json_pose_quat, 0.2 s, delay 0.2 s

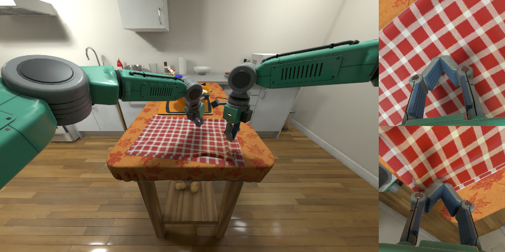R 514 -156 967, 0 0 -100, 61 -79 0, 0. L 672 -48 933, 38 -21 -90, -50 -87 0, 0. Base. Head 0 32. Camera 135 -2 1256, 85 0 -53, 0 -100 0
{"right": {"position": [0.514, -0.156, 0.967], "rotation": [0.000, 0.946, 0.325, 0.000], "gripper": 0.000}, "left": {"position": [0.672, -0.048, 0.933], "rotation": [0.056, 0.942, -0.251, 0.216], "gripper": 0.000}, "base": [0.000, 0.000, 0.000], "head": [0.001, 0.550]}

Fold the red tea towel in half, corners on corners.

{"right": {"position": [0.514, -0.155, 0.968]}, "left": {"position": [0.674, -0.049, 0.922], "rotation": [0.057, 0.941, -0.250, 0.219]}, "head": [0.004, 0.550]}
